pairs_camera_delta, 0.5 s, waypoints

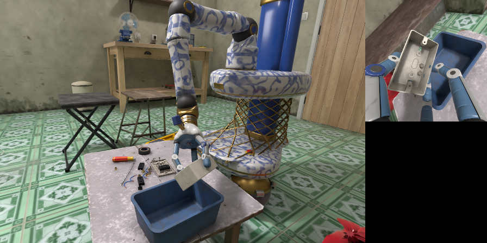R 23 136 536, 3 78 -63, -59 52 62, 47, tips 0 -64 149, 12 9 148, -12 10 148. Camera 417, 3 -96 -29

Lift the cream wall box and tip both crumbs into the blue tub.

position x=+10 y=-6 z=-9 rotation rx=-6.2 ry=+11.7 rz=-16.0 grip=-15 thumb thumb_x=+0 thumb_y=+17 thumb_z=+1 index index_x=-2 index_y=-10 index_z=-3 middle middle_x=+1 middle_y=-7 middle_z=-2
